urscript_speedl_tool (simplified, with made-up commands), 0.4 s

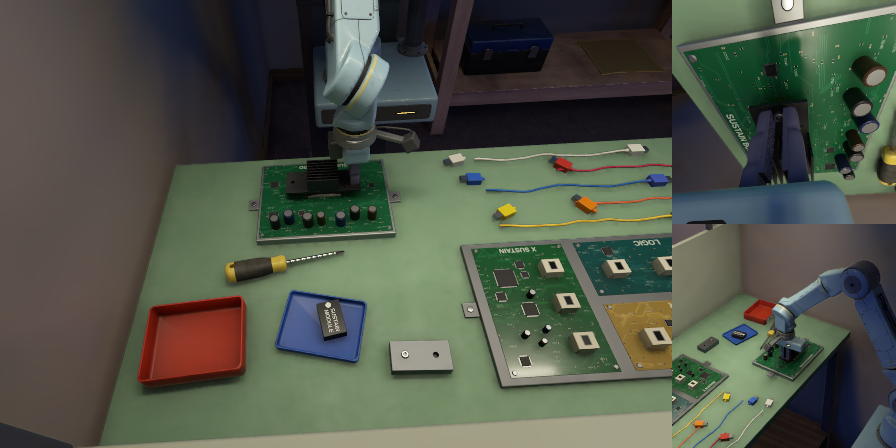R 19 519 506, 0 100 0, 11 0 -99, 9. Camera 570, -2 79 61, 100 3 0

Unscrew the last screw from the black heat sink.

speedl(in_tool([0.008, -0.006, 0.000, 0.00, 0.01, -2.15]), a=5)
rq_move(255)
